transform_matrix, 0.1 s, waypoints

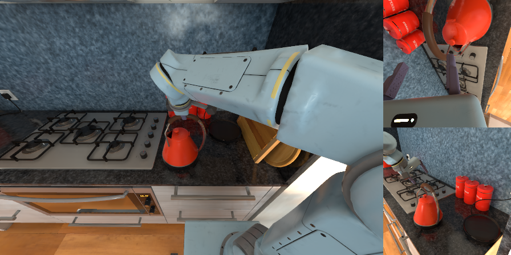R 400 213 1222, 48 -5 -88, -88 4 -48, 72. Camera 25 185 1487, 76 0 -65, 0 -100 0
matrix: -0.058 -0.878 0.475 0.400 -0.998 0.036 -0.054 0.213 0.030 -0.477 -0.878 1.222; gripper: 0.072

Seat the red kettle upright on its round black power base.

matrix: 0.131 -0.838 0.530 0.412 -0.987 -0.159 -0.008 0.234 0.091 -0.522 -0.848 1.218
